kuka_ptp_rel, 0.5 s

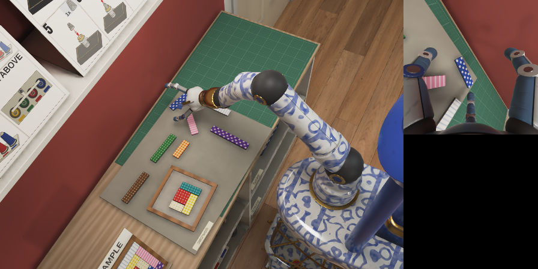R joints 0 42 -12 107 -26 -26 86, 705 -82 92, 81 -2 -59, 27 -88 40, 134, tips 0 -75 147, 65 37 147, -65 38 147. Torso joints 510. Base. Camera 60 632 1447, 31 -39 -86, -87 -49 -9

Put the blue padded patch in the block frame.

PTP_REL {A1 -7.29, A2 6.32, A3 -8.98, A4 -6.74, A5 14.57, A6 4.94, A7 0.76}
